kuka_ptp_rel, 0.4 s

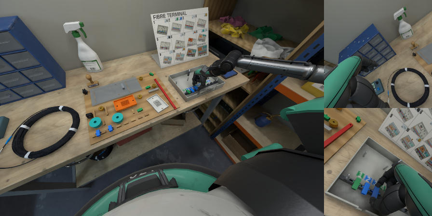R joints 78 84 -91 111 70 -44 29, 460 -350 938, -8 5 -100, 99 12 -7, 13, tips 15 27 124, 16 64 125, 6 45 63, -10 43 56, -22 42 51. L joints 95 86 -42 117 89 -105 37, 361 378 1301, 0 -1 -100, -99 -16 0, 96, tips 15 12 123, 21 -106 124, 4 -106 125, -13 -107 122, -28 -104 102. Torso joints 320. Base. Head -18 52. Camera 94 -23 1366, 54 -19 -82, -30 -95 2

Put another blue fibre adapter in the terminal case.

R: PTP_REL {A1 -1.03, A2 0.43, A3 0.30, A4 -4.03, A5 12.17, A6 3.87, A7 -8.22}
R: GRIP(0.0)
